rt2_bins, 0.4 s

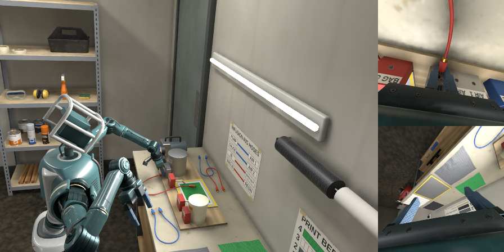R 301 -345 327, 40 -27 -88, 56 83 0, 110. L 549 389 42, 35 1 -94, -2 100 1, 14. Base. Camera 132 -1362 1137, 28 88 -39, 96 -28 7

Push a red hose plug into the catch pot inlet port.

0 128 128 129 128 128 128 0 128 128 128 128 128 128 255 128 128 128
